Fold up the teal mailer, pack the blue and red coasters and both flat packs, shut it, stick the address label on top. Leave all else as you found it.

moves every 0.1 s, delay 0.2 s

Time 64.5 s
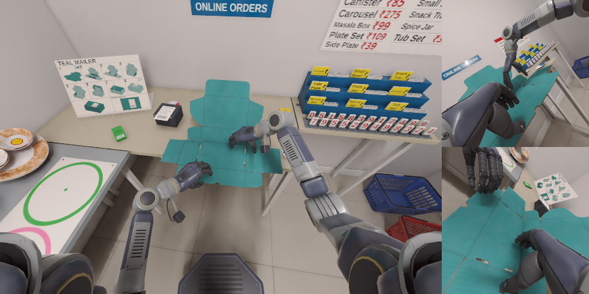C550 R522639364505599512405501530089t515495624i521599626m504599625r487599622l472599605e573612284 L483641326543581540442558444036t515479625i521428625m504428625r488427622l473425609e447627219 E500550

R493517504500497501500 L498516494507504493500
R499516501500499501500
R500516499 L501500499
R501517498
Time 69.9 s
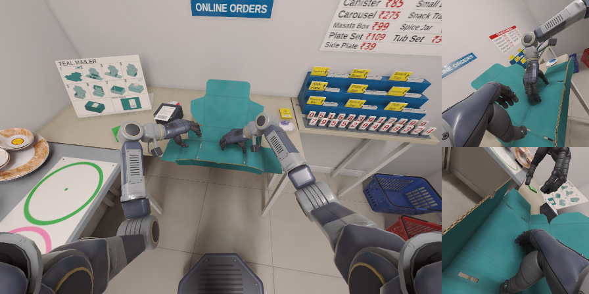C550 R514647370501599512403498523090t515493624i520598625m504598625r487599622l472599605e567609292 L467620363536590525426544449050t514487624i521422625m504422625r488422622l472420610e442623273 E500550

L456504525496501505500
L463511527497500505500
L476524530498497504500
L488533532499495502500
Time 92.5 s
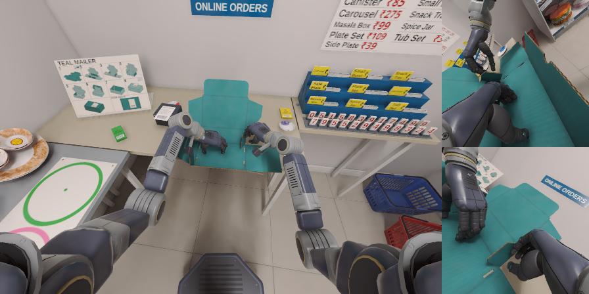C550 R532634376481590539459457580013t515533624i521562626m504560625r488562622l472563609e565625264 L490647366500599515400501493067t516495625i521413625m504413625r487411621l472409609e445613288 E500550

R489503502502505501500t500503499m500499500r500496500 L496519496
R484507509504510502500t501512496i500494498m500497499r500494500l501495500
R483511513504513502500t502520492i500490496m500495498
R484511514504513501500t503527487i499486494m501492496l500497500
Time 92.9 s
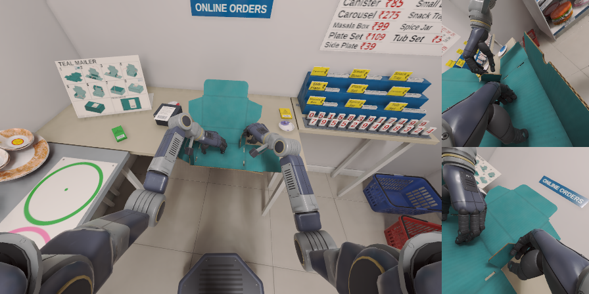C550 R530635377481589542463454581009t515535624i521560625m504559625r488559622l472561609e563626264 L490647367500599516400501492067t514495624i519412625m504413625r487411621l472409609e445613289 E500550

R487511513504512501500t503520490m501494497
R491510512504510501500t502509496i499493498m500499500
R498495504500502499500t500491505i501501502m499500503r500496500l500496500
R504474495495493498500
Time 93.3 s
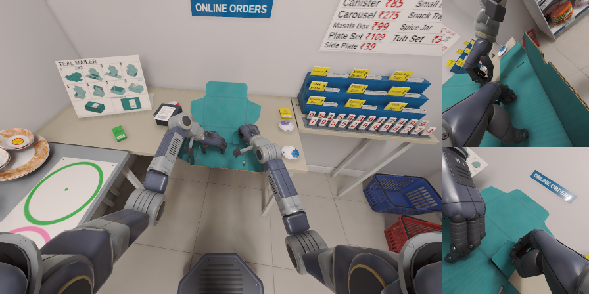C550 R524638382487586549478449583000t515548619i521555623m504554623r488555622l472557609e557627264 L490647367500599516400501492067t514494624i520412625m504413625r487411621l472409609e445613289 E500550

R508464497492488498500t500495503i501499501m500497501
R508465504492486498500t500495501i500502501m500503500r500506500l500504500
R507474499495487498500t500486500i500511500m500511499r500515500l500513500
R506486487497490498500t500478500i500518500m500522500r500519500l499520500
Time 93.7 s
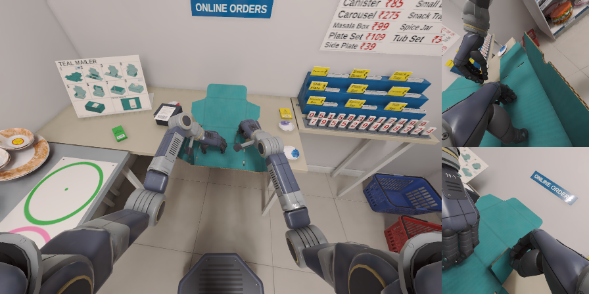C550 R524630382487588545474453585000t515541624i521556625m504553625r488551622l472553609e560625269 L490647367500599516400501492067t514494624i520412625m504413625r487411621l472409609e445613289 E500550

R504495476499493499500t500481500i500516499m500517500r500518500l500519500
R503501469500495500500i500510499m500511500l501513500
R502504466501496500500i500504500
R502504466501496500500
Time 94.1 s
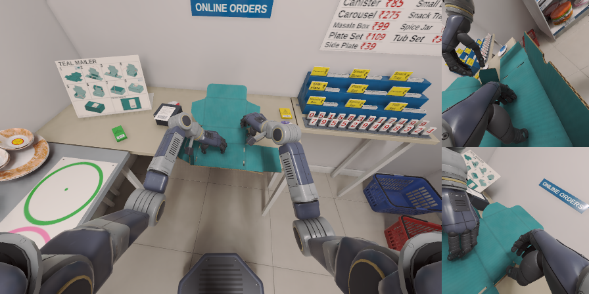C550 R527623378483591538461458582030t515524624i521570626m504569625r488568622l471569610e564623271 L490647367500599516400501492067t514494624i520412625m504413625r487411621l472409609e445613289 E500550

R502504467501496499500
R503504467501496499500
R503505467500496500500
R502505467500496500500
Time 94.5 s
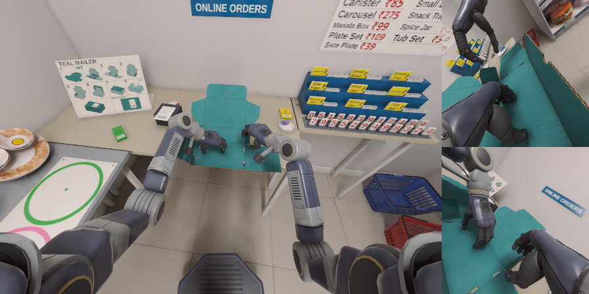C550 R528624361480590539455456578044t515517624i521576625m504576625r488576622l473579610e561628257 L490647367500599516400501492067t514494624i520412625m504413625r487411621l472409609e445613289 E500550

R502504467501496499500
R502504467501496499500
R502504467500496500500
R503505467500496500500
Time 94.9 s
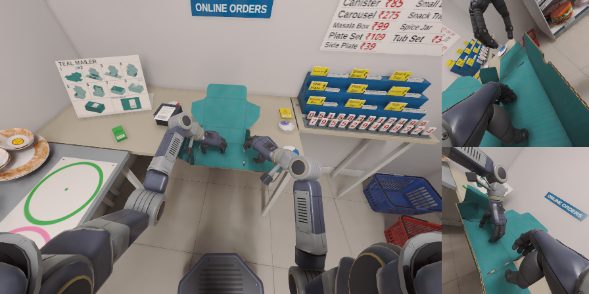C550 R530625345479589539450455574044t514517624i521576625m504576625r488576622l473579610e554631242 L490647367500599516400501492067t514494624i520412625m504413625r487411621l472409609e445613289 E500550

R503505467500495499500
R502504468500495499500
R501503480500497500500
R500502494
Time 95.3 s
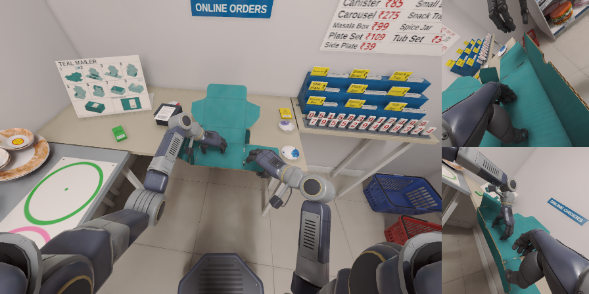C550 R531627332477589540446454571044t514517624i521576625m504576625r488576622l473579610e545629228 L490647367500599516400501492067t514494624i520412625m504413625r487411621l472409609e445613289 E500550

hold
hold
hold
R501517517500499500500
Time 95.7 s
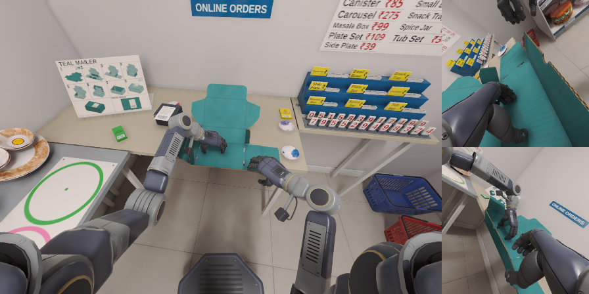C550 R531628324475589539443454568044t514517624i521576625m504576625r488576622l473579610e541628224 L490647367500599516400501492067t514494624i520412625m504413625r487411621l472409609e445613289 E500550

R502533532499498500500
R503535535
R504528533500499500500
R503514531500496499500
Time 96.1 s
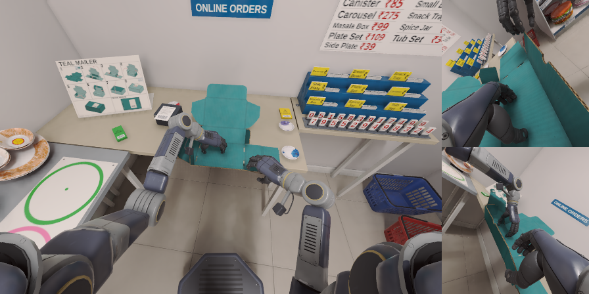C550 R532635331475589538442455568044t514517624i521576625m504576625r488576622l473579610e544629228 L490647367500599516400501492067t514494624i519411625m504413625r487411621l472409609e445613289 E500550

R500501529499492499500
R496493526498489498500
R491490523498486497500t500501500
R486489519497484496500e526492541
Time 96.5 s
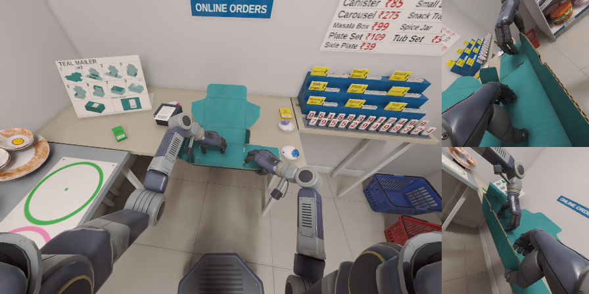C550 R533641344473590535437456564044t515517624i521576625m504576625r488576622l473579610e553631240 L490647367500599516400501492067t514494624i520412625m504413625r487411621l472409609e445613289 E500550

R482490515497483496500t500503500e524490539
R478492510497483496500t500504500
R474494505496483496500
R471495500493486496500t500504500
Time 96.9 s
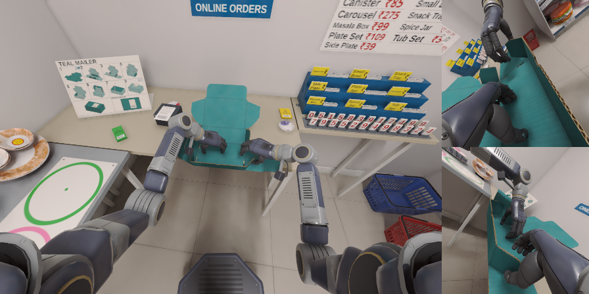C550 R528637351471592525421462549046t515515624i521576625m504576625r488576622l473579610e564628259 L490647367500599516400501492067t514494624i520412625m504413625r487411621l472409609e445613289 E500550

R469497495491489497500t501504500
R472499490489492498500t501504500
R476502487489495499500
R481505486490497499500
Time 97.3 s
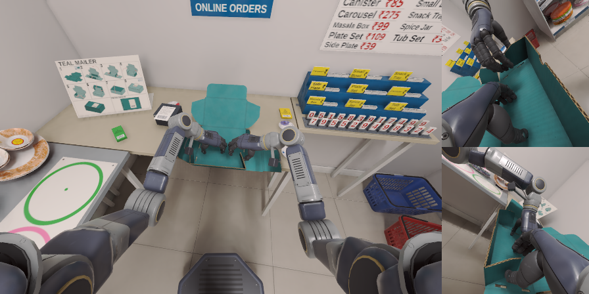C550 R517635351472595511411470534044t514516625i521576625m504576625r488576622l473579610e567622272 L490647367500599516400501492067t514494624i520412625m504413625r487411621l472409609e445613289 E500550

R487505488492498499500
R504495499502500500500t502501500
R520484510512503502500
R529474506514508503500
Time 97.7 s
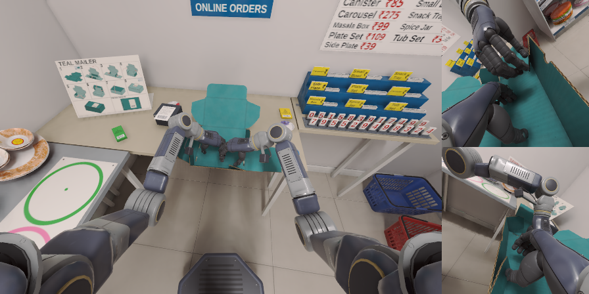C550 R507636344474596493408477531042t514519625i521576625m504576625r488576622l473579610e565621275 L490647367500599516400501492067t514494624i520412625m504413625r487411621l472409609e445613289 E500550

R530469495513511503500t500505500i500495500m500496501r500495500l500498499
R522472485509512503500r500494500l500497500
R510479481505513503500t499505500i500494500m500495500r500494500l500496500
R499491482504515503500t500504500i500495500m500494500r500494500l500495500
